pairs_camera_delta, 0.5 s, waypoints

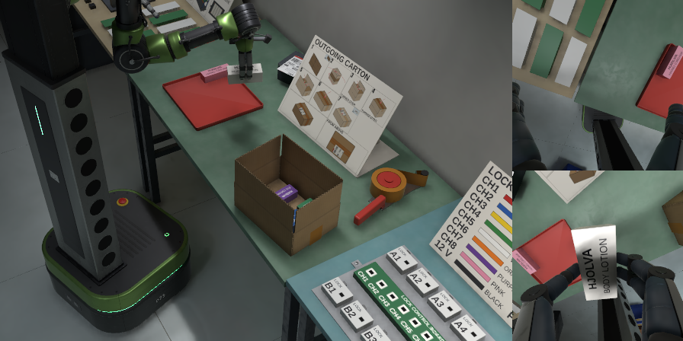R -37 -323 2151, 0 72 69, 11 69 -72, 44, tips 0 -30 145, 12 31 147, -12 31 147. L -435 -589 2513, 23 66 72, 75 35 -56, 126, tips 0 103 127, 12 -102 129, -12 -103 129. Base. Camera 1513, 1 -72 -69

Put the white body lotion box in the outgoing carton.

R: position x=+27 y=+71 z=-67 rotation rx=-11.5 ry=-18.8 rz=-53.9 grip=-15 thumb thumb_x=+0 thumb_y=+18 thumb_z=-5 index index_x=+0 index_y=-15 index_z=-3 middle middle_x=+0 middle_y=-15 middle_z=-3 | L: position x=+0 y=+0 z=-1 rotation rx=+0.1 ry=-0.1 rz=+0.0 thumb thumb_x=+0 thumb_y=+0 thumb_z=+0 index index_x=+0 index_y=+0 index_z=+0 middle middle_x=+0 middle_y=+0 middle_z=+0
